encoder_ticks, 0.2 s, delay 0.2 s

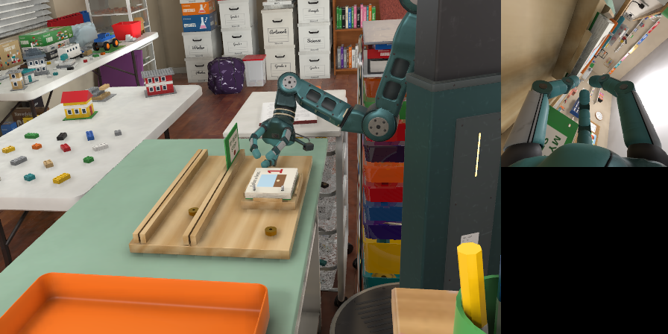R joints -57 10 109 37 -110 -72, 100 407 844, -78 57 -26, -23 12 97, 18, tips 0 -18 153, 15 9 152, -15 8 153. Torso joints 576. Base. Camera -1093 686 1340, 90 -18 -39, -23 -97 -8
1398,2158,3283,2473,800,1223,18,0,-18,153,15,9,152,-15,8,153,576,0,0,2048

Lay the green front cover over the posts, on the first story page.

1431,2191,3308,2464,797,1077,30,0,-23,153,20,12,153,-20,12,153,576,0,0,2048
